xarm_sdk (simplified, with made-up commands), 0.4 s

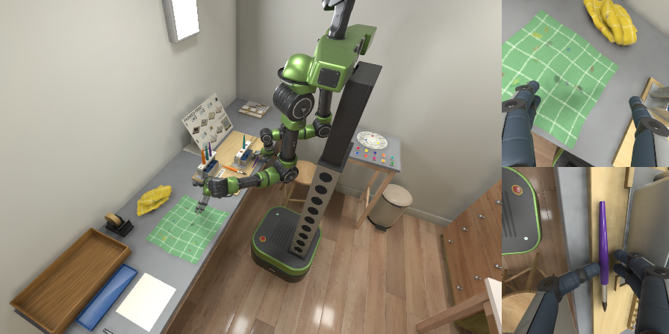R 329 -75 812, 40 3 -92, 91 14 40, 21, tips 0 11 134, 12 49 147, -12 49 147. L 400 461 950, 47 16 -87, 54 -83 13, 126, tips 0 75 145, 12 -74 147, -12 -74 147. Base. Camera -166 1011 1906, 33 -64 -69, -87 -50 4
right.set_servo_cartesian([328.9, -74.8, 811.9, 156.6, 1.4, 98.1])
right.set_gripper_position(144)
right.move_thumb(0.0, 10.6, 133.8)
right.move_index(11.5, 49.0, 146.6)
right.move_middle(-11.5, 49.3, 146.6)
left.set_servo_cartesian([399.6, 460.7, 950.5, 171.2, -28.7, 37.1])
left.set_gripper_position(850)
left.move_thumb(0.0, 75.2, 145.4)
left.move_index(11.5, -74.1, 146.5)
left.move_middle(-11.5, -74.1, 146.5)
base.move(0.0, 0.0, 0.0)

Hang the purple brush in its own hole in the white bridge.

right.set_servo_cartesian([328.7, -74.9, 812.1, 156.6, 1.3, 98.1])
right.set_gripper_position(68)
right.move_thumb(0.0, 10.0, 134.1)
right.move_index(11.5, 36.5, 146.7)
right.move_middle(-11.5, 36.7, 146.7)
left.set_servo_cartesian([399.5, 460.7, 950.6, 171.2, -28.7, 37.1])
